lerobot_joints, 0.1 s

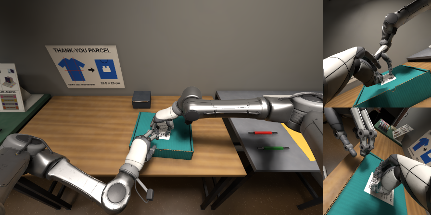R joints 68 47 -77 115 79 -44 0, 551 -4 908, -5 3 -100, 15 99 2, 31, tips 15 27 135, 25 74 136, 7 74 135, -11 75 131. L joints 50 43 -107 132 -52 -91 116, 462 29 954, 68 -36 -64, -66 8 -75, 23, tips 15 -31 134, 26 -70 135, 7 -70 135, -11 -43 71. Torso joints 738. Base. Head 0 42. Camera 139 0 1444, 74 0 -67, 0 -100 0
{"right_j1.pos": 68.0, "right_j2.pos": 46.7, "right_j3.pos": -77.4, "right_j4.pos": 114.7, "right_j5.pos": 78.5, "right_j6.pos": -43.8, "right_j7.pos": -0.2, "right_grip.pos": 29, "right_thumb_x.pos": 14.7, "right_thumb_y.pos": 27.3, "right_thumb_z.pos": 134.5, "right_index_x.pos": 25.1, "right_index_y.pos": 74.0, "right_index_z.pos": 135.5, "right_middle_x.pos": 6.7, "right_middle_y.pos": 74.1, "right_middle_z.pos": 135.5, "right_ring_x.pos": -11.3, "right_ring_y.pos": 74.9, "right_ring_z.pos": 131.2, "left_j1.pos": 50.4, "left_j2.pos": 43.0, "left_j3.pos": -107.3, "left_j4.pos": 131.6, "left_j5.pos": -52.0, "left_j6.pos": -91.2, "left_j7.pos": 116.1, "left_grip.pos": 22, "left_thumb_x.pos": 15.4, "left_thumb_y.pos": -31.1, "left_thumb_z.pos": 134.2, "left_index_x.pos": 25.5, "left_index_y.pos": -70.2, "left_index_z.pos": 135.3, "left_middle_x.pos": 7.1, "left_middle_y.pos": -70.4, "left_middle_z.pos": 135.4, "left_ring_x.pos": -10.7, "left_ring_y.pos": -43.3, "left_ring_z.pos": 71.0, "t1.pos": 738.4, "forward.pos": 0.0, "left.pos": 0.0, "turn_left.pos": 0.0, "pan.pos": -0.1, "tilt.pos": 42.0}

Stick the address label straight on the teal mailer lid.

{"right_j1.pos": 68.0, "right_j2.pos": 46.7, "right_j3.pos": -77.4, "right_j4.pos": 114.7, "right_j5.pos": 78.6, "right_j6.pos": -43.8, "right_j7.pos": -0.2, "right_grip.pos": 35, "right_thumb_x.pos": 14.7, "right_thumb_y.pos": 24.6, "right_thumb_z.pos": 134.5, "right_index_x.pos": 25.0, "right_index_y.pos": 76.8, "right_index_z.pos": 135.5, "right_middle_x.pos": 6.6, "right_middle_y.pos": 76.9, "right_middle_z.pos": 135.5, "right_ring_x.pos": -11.3, "right_ring_y.pos": 77.3, "right_ring_z.pos": 131.2, "left_j1.pos": 50.4, "left_j2.pos": 43.0, "left_j3.pos": -107.3, "left_j4.pos": 131.6, "left_j5.pos": -52.0, "left_j6.pos": -91.2, "left_j7.pos": 116.1, "left_grip.pos": 22, "left_thumb_x.pos": 15.0, "left_thumb_y.pos": -31.2, "left_thumb_z.pos": 134.2, "left_index_x.pos": 25.5, "left_index_y.pos": -70.1, "left_index_z.pos": 135.3, "left_middle_x.pos": 7.1, "left_middle_y.pos": -70.6, "left_middle_z.pos": 135.5, "left_ring_x.pos": -10.8, "left_ring_y.pos": -43.8, "left_ring_z.pos": 70.8, "t1.pos": 738.4, "forward.pos": 0.1, "left.pos": 0.0, "turn_left.pos": 0.0, "pan.pos": -0.1, "tilt.pos": 42.0}
